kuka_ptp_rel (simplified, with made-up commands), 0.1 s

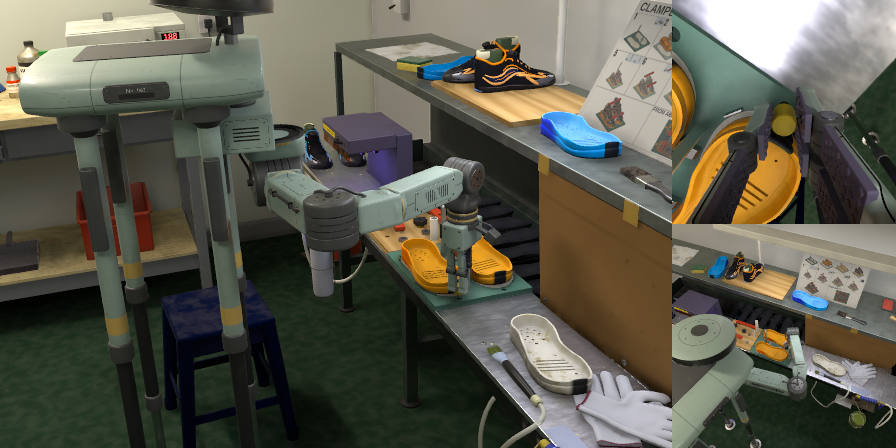R joints 82 95 -89 123 -85 88 85, 604 -139 56, 0 0 -100, -70 -72 0, 19. Torso joints 611. Base. Camera 203 -1673 859, 8 92 -38, 99 -11 -5

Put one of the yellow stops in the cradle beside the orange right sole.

PTP_REL {A1 -0.04, A2 -0.17, A3 -0.34, A4 0.02, A5 -0.33, A6 -0.18, A7 0.04}
GRIP(13.0)
